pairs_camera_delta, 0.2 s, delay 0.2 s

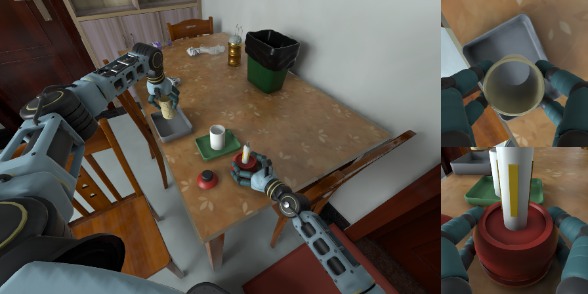R 84 58 674, -53 -45 72, 84 -40 36, 67, tips 19 -40 131, 19 43 131, -19 51 131, -19 -49 131. L -218 -178 771, 0 42 91, 100 -3 1, 44, tips 19 30 131, 19 -30 131, -19 -30 131, -19 29 131. Base. Head 26 48. Camera 576, 0 -67 -74

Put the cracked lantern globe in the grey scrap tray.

R: position x=+0 y=+2 z=+1 rotation rx=+0.0 ry=+0.2 rz=-0.3 grip=-15 thumb thumb_x=-3 thumb_y=+29 thumb_z=-6 index index_x=+7 index_y=-48 index_z=-15 middle middle_x=+12 middle_y=-56 middle_z=-14 ring ring_x=+11 ring_y=+55 ring_z=-16 | L: position x=+1 y=+19 z=+22 rotation rx=+0.0 ry=-0.2 rz=+0.2 grip=-15 thumb thumb_x=+0 thumb_y=-8 thumb_z=-1 index index_x=+0 index_y=+14 index_z=-3 middle middle_x=+0 middle_y=+14 middle_z=-3 ring ring_x=+0 ring_y=-12 ring_z=-3 | base forward=+0 left=+0 turn_left=+0.0
